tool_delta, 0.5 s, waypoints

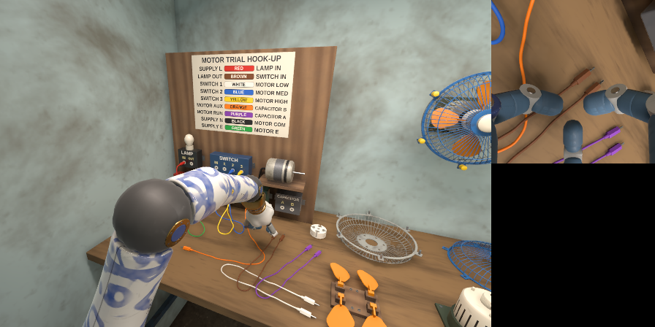R 79 466 662, 26 83 50, 96 -29 -2, 21, tips 0 -19 132, 16 9 132, -16 9 133. Base. Camera 547, 1 33 94, 100 -2 0

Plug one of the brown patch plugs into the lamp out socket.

R487513532500499500499t500500500i500500500m500500500 B500500500
